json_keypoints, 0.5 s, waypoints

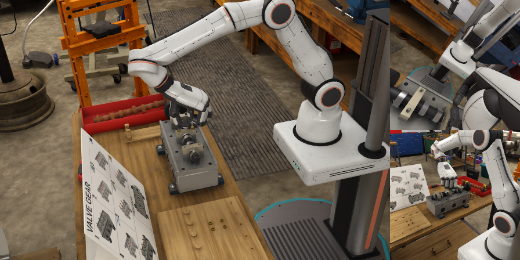R 516 0 154, 1 1 -100, -100 10 -1, 0, tips 24 53 155, 26 80 157, 9 64 89, -14 61 80, -31 59 73. Base. Camera 758 1172 958, -17 -81 -56, -97 24 -5
{"arm": {"points": [514.6, -1.3, 274.0, 525.6, -0.7, 154.1, 505.7, 1.3, 153.9], "thumb": [23.8, 53.0, 154.6], "index": [25.9, 79.8, 156.8], "middle": [9.1, 63.7, 88.9], "ring": [-14.2, 60.7, 79.7], "little": [-31.3, 59.3, 72.6]}, "base": [0.0, 0.0, 0.000]}

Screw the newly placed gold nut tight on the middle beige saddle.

{"arm": {"points": [512.7, -0.7, 272.4, 518.5, 8.8, 152.4, 505.9, -8.9, 152.3], "thumb": [23.9, 50.5, 154.5], "index": [24.9, 83.8, 156.8], "middle": [9.1, 61.3, 101.7], "ring": [-14.1, 58.1, 90.5], "little": [-30.6, 57.2, 77.9]}, "base": [0.0, -0.1, 0.000]}
